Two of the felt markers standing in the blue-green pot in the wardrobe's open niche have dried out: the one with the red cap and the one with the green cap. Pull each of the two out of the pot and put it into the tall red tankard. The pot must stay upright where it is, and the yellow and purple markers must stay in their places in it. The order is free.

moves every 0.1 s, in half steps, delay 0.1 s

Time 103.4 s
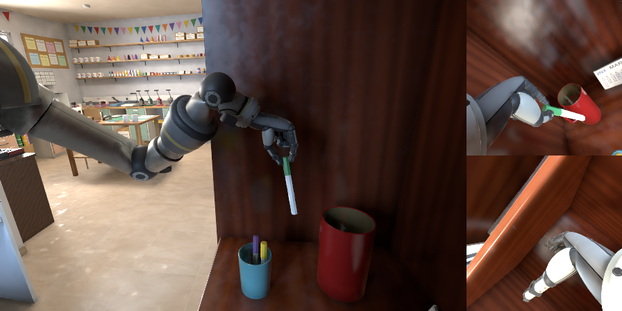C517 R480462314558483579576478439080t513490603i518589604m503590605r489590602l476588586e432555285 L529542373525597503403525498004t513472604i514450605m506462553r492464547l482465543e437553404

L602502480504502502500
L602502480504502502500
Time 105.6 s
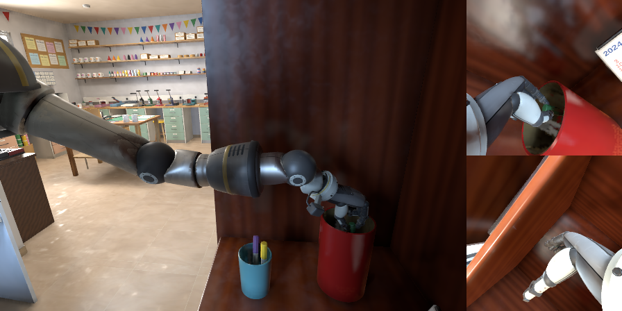C517 R480462314558483579576478439080t513490603i518589604m503590605r489590602l476588586e432555285 L564581367523596517403523503004t513472604i514450605m506462553r492464547l482465543e455544379

L500540500
L500532500t502490497i501510497
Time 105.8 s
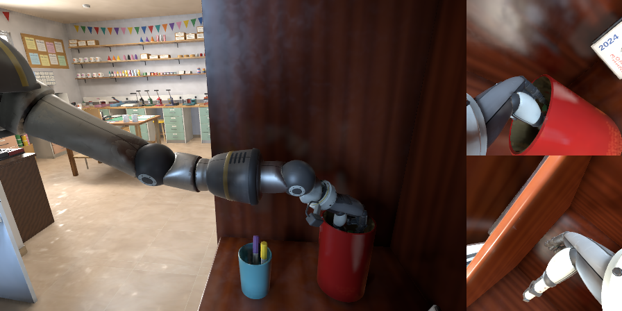C517 R480462314558483579576478439080t513490603i518589604m503590605r489590602l476588586e432555285 L564588367523596517403523503004t513472604i514450605m506462553r492464547l482465543e455545377

L500518500t501497499i501503499
Lt500501500i500499500
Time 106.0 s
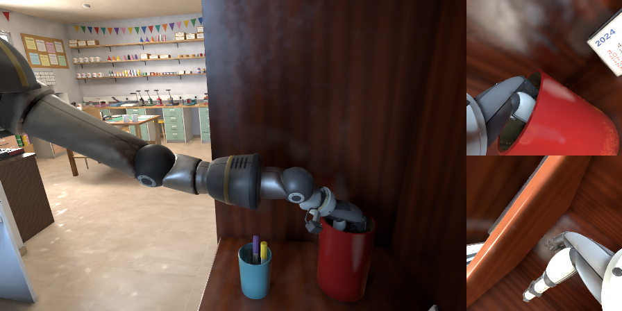C517 R480462314558483579576478439080t513490603i518589604m503590605r489590602l476588586e432555285 L564590367523596517403523503004t513472604i513450605m506462553r492464547l482465543e455545376

hold
Lt500501500
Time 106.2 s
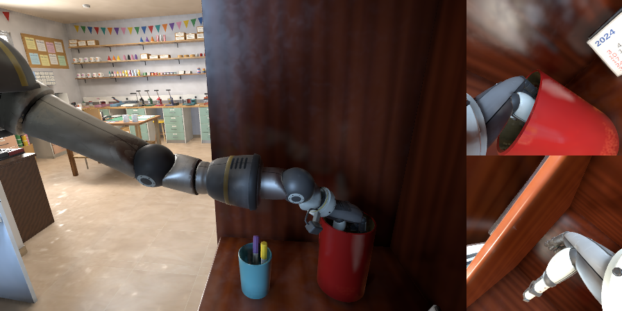C517 R480462314558483579576478439080t513490603i518589604m503590605r489590602l476588586e432555285 L564591367523596517403523503005t513473604i514449605m506462553r492464547l482465543e455545376

Lt500501500i500499500
Lt500503500i500497500
Lt500508500i499492500m500501502r500500501l500500501
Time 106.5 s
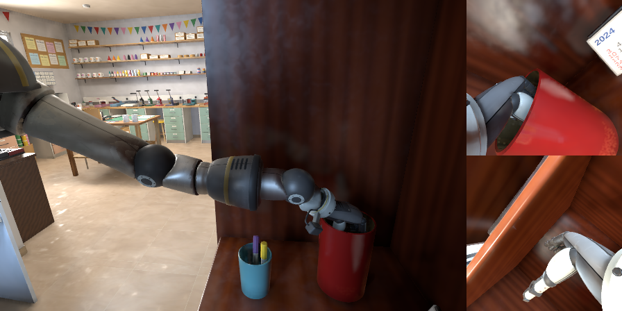C517 R480462314558483579576478439080t513490603i518589604m503590605r489590602l476588586e432555285 L564591367523596517403523503006t512474604i513449605m506462553r492464547l482465543e455545376

Lt500507500m500500505r500502503l501502503
Lt500504500m500500506r500501505l500502504
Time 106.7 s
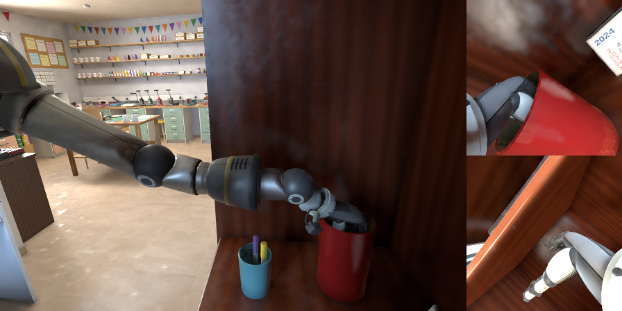C517 R480462314558483579576478439080t513490603i518589604m503590605r489590602l476588586e432555285 L564591367523596517403523503010t512477604i513446605m506462553r492464548l482465543e455545376

Lm500500505r500501503l500501502
Lm499500505r500500502l500500501
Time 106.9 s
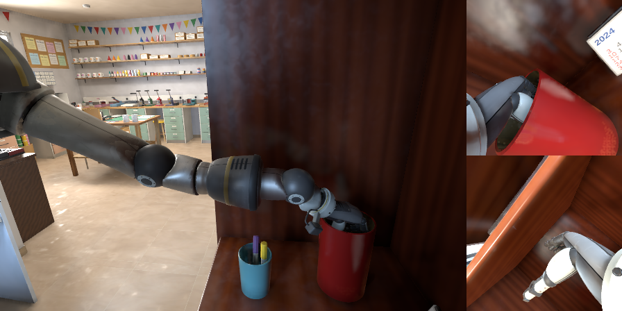C517 R480462314558483579576478439080t513490603i518589604m503590605r489590602l476588586e432555285 L564591367523596517403523503017t512481604i513441605m506463557r492466550l482467545e455545376

Lm499500502r500500502l500500501
Lm500500502
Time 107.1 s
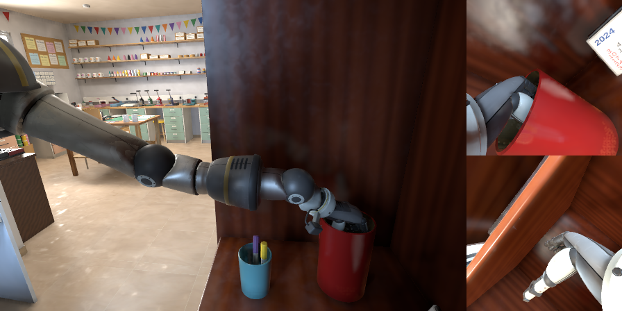C517 R480462314558483579576478439080t513490603i518589604m503590605r489590602l476588586e432555285 L564591367523596517403523503017t512481604i513440605m506463559r492466552l482467546e455545376

hold
Lr500500502l500500501
Lm500500501l501500501
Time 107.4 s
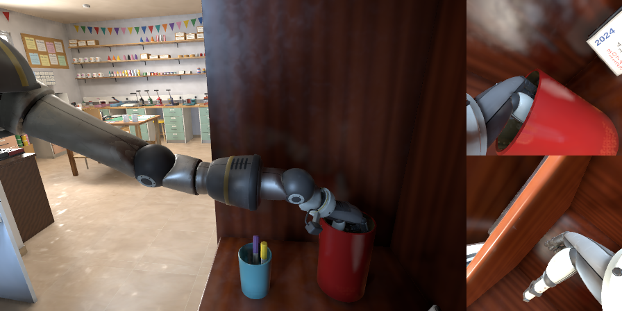C517 R480462314558483579576478439080t513490603i518589604m503590605r489590602l476588586e432555285 L564591367523596517403523503017t512481604i513440605m506463561r492466554l482467547e455545376

L500496500l501500501
L500480500r500500501l501500502
L500460500
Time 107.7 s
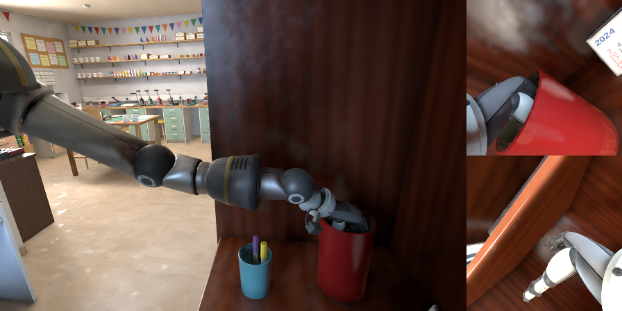C517 R480462314558483579576478439080t513490603i518589604m503590605r489590602l476588586e432555285 L564591367523596517403523503017t512481604i513440605m506463562r492466555l482467548e455545376

L500436500
L499420498
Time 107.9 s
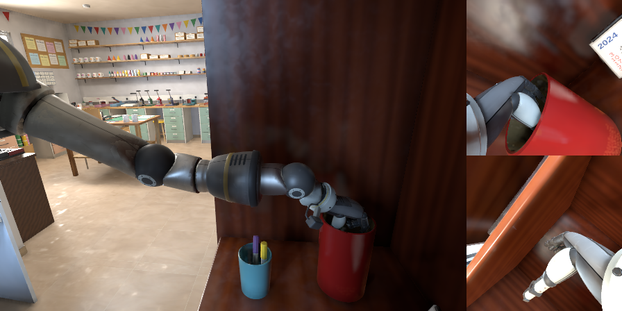C517 R480462314558483579576478439080t513490603i518589604m503590605r489590602l476588586e432555285 L564586367523596517403523503017t512481604i513440605m506463562r492466555l482467549e454545377

L497410500e505482524
L492406499499500498500t500502500i500498500
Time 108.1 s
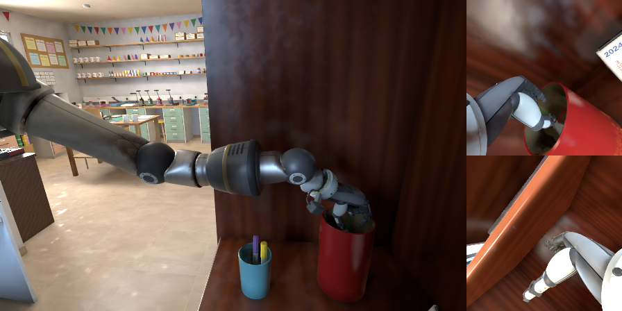C517 R480462314558483579576478439080t513490603i518589604m503590605r489590602l476588586e432555285 L564578367523596517403523503017t512481604i513440605m506463562r492466555l482467550e455544379

L472410498495500497500t500506500i500495500
L447426494493502495500t500509501i500491500
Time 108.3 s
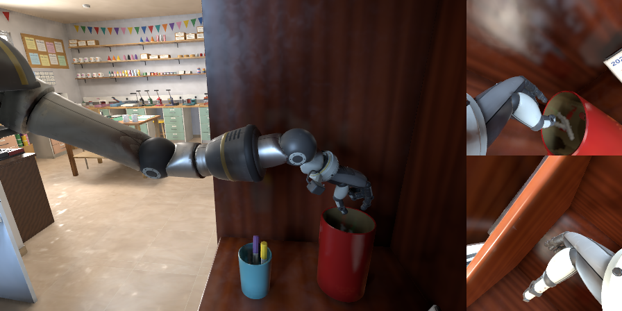C517 R480462314558483579576478439080t513490603i518589604m503590605r489590602l476588586e431554285 L563567367524596517403524503017t512481604i513440605m506463562r492466555l482467550e455542382

L424448492489502494500t500511501i500489500
L411468490485500492500t500512500i500489500
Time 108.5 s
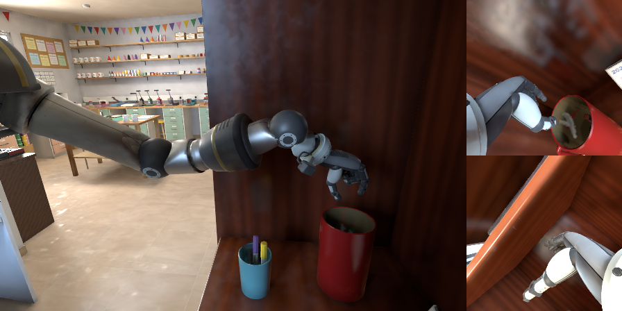C517 R480462314558483579576478439080t513490603i518589604m503590605r489590602l476588586e431555285 L558559366526596514403526503024t512485604i513436605m506463562r492466555l482467550e452544387

L409478490485500492500t500512500i500489500
L411482490486500491500t500512500i500489500
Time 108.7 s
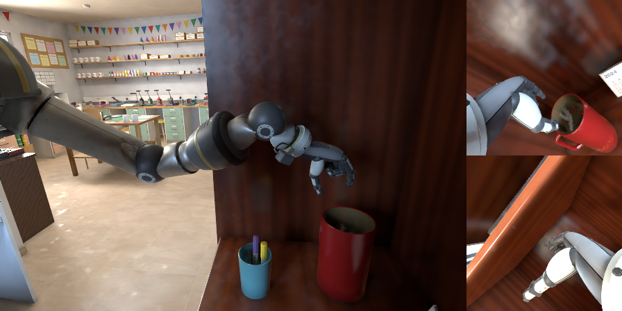C517 R480462314558483579576478439080t513490603i518589604m503590605r489590602l476588586e431555285 L548555365529595509404529502034t512492605i513428606m505463562r492466555l482467550e446550392

L430488493489500494500t500512499i500489499
L451494495493502495500t500511498i500490498
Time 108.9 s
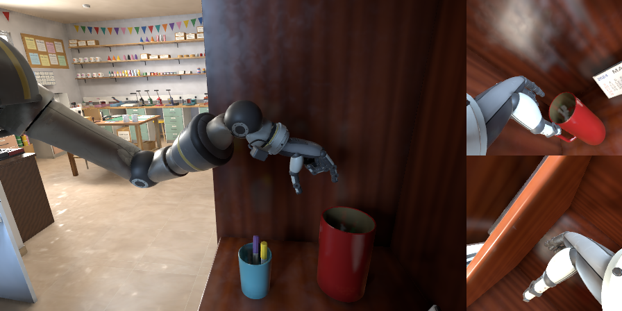C517 R480462314558483579576478439080t513490603i518589604m503590605r489590602l476588586e431555285 L538553364532595504405532500045t512500605i512421606m505463562r492466555l482467550e440555396

L476496497496500498500t501507498
hold
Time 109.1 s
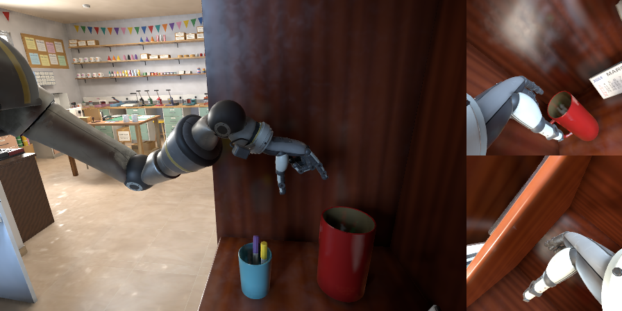C517 R480462314558483579576478439080t513490603i518589604m503590605r489590602l476588586e431555285 L533552363534594501406534500055t512506604i512415605m505463562r492466555l482467550e436557398

L502500499500500500500
hold
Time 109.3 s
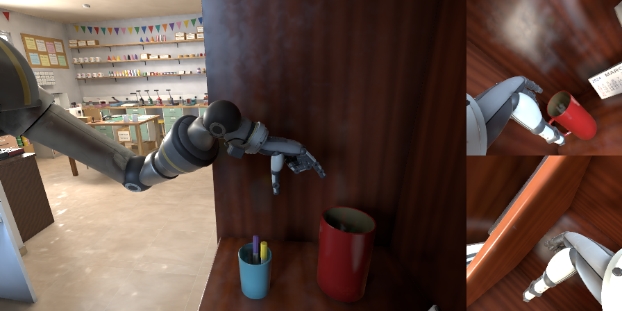C517 R480462314558483579576478439080t513490603i518589604m503590605r489590602l476588586e431555285 L532551363534594500406534499060t513510603i512412604m505463562r492466555l482467550e436558398

hold
hold
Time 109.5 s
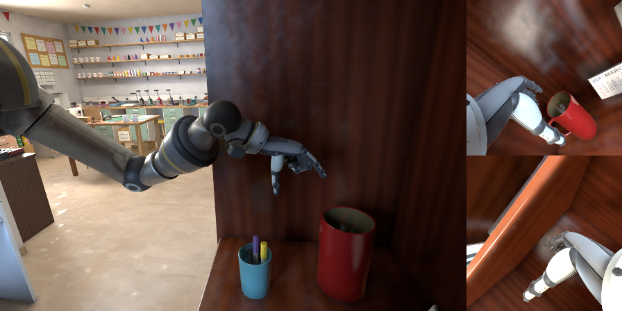C517 R480462314558483579576478439080t513490603i518589604m503590605r489590602l476588586e431555285 L532552363534594501406534499061t513510603i512412604m505463562r492466555l482467550e436558398

L500500500
hold
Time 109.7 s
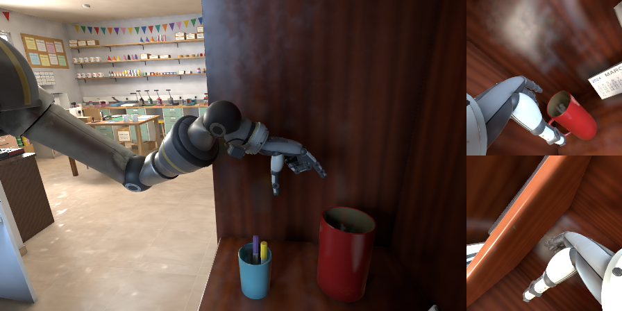C517 R480462314558483579576478439080t513490603i518589604m503590605r489590602l476588586e431555285 L532552363534594501406534499061t513510603i512412604m505463562r492466555l482467550e436558398

hold
hold
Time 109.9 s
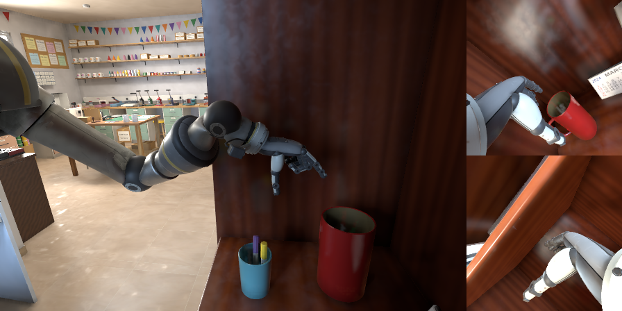C517 R480462314558483579576478439080t513490603i518589604m503590605r489590602l476588586e431555285 L532552363534594501406534499061t513510603i512412604m505463562r492466555l482467550e436558398

done
